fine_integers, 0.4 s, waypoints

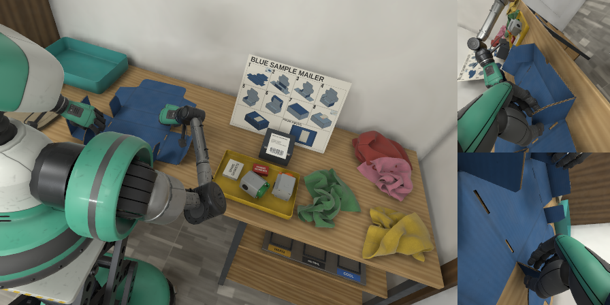R 592 -136 34, 58 1 -81, -1 100 1, 17, tips 14 31 124, 21 63 125, 5 63 125, -12 63 122, -27 64 109. L 432 107 73, 37 -1 -93, 1 100 -1, 18, tips 15 -31 124, 23 -63 126, 4 -64 125, -13 -65 122, -28 -66 110. Base. Camera -229 -397 854, 67 1 -75, 17 -98 14
59154,-13641,3364,-22,25174,180,1740,1431,3051,12436,2076,6259,12508,502,6323,12517,-1239,6260,12167,-2721,6381,10916,43212,10724,7344,119,27603,-168,1780,1538,-3058,12415,2294,-6295,12552,413,-6381,12516,-1262,-6477,12181,-2776,-6634,10963,0,0,0

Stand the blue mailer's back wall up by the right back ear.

60618,-13490,3657,-141,27973,119,1705,1469,3070,12447,2082,6248,12506,462,6302,12512,-1237,6239,12161,-2718,6534,10914,47949,8488,12758,37,29918,-61,3182,1545,-2299,12417,2057,-6965,12555,411,-6986,12519,-1262,-7106,12182,-2780,-7266,10968,-2,-5,0
